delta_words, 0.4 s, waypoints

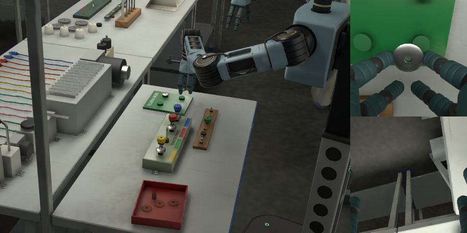R 304 696 2151, 0 100 0, -48 0 -88, 112, tips 19 -66 131, 19 66 131, -19 66 131, -19 -66 131. L 99 914 1940, -1 100 0, 23 0 97, 27, tips 18 21 131, 19 -22 131, -19 -13 128, -19 10 128. Base. Camera 981, 3 47 88, 100 -6 0

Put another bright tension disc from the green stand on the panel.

R near 1 tipaway 0 L left 22 up 54 near 143 tipaway 0 close 15t500494498i500511497m500500500r500500500 B500500500
